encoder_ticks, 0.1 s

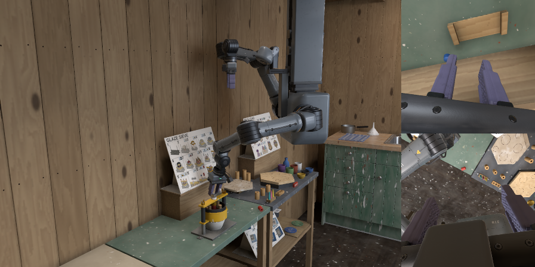R joints 157 -1 -141 69 79 104 -64, 392 5 693, 0 0 -100, 0 -100 0, 94. L joints 85 24 -112 97 -53 -16 97, 497 56 111, 22 -18 -96, 88 47 11, 34. Torso joints 754. Base. Camera 632 1813 774, -4 -98 -18, -100 4 -2
3838,2042,442,2834,2950,3230,1317,94,3020,2322,777,3152,1448,1872,3150,34,754,0,0,2048

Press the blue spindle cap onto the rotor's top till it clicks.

3838,2042,442,2833,2951,3230,1317,94,2964,2290,793,3120,1477,1816,3234,34,754,0,0,2048
